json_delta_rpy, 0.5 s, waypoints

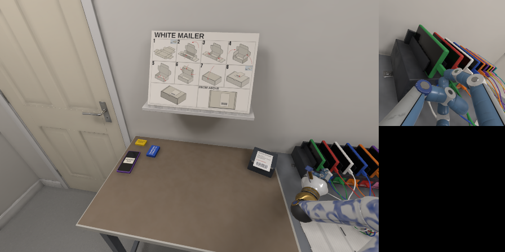R 603 -329 110, 82 -58 0, -58 -82 1, 17, tips 0 28 99, 7 8 146, -8 8 146. Base. Camera 25 165 720, 79 13 -59, 17 -99 0

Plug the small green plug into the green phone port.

{"arm": {"position": {"x": 13.1, "y": 3.3, "z": 0.0}, "rotation": {"roll": 0.0, "pitch": -0.1, "yaw": 0.5}, "grip": 0.04, "thumb": {"thumb_x": 0.0, "thumb_y": -0.1, "thumb_z": 1.3}, "index": {"index_x": -6.0, "index_y": -4.2, "index_z": -3.3}, "middle": {"middle_x": 6.0, "middle_y": -3.9, "middle_z": -3.0}}, "base": {"forward": 0.2, "left": 0.0, "turn_left": 0.0}}
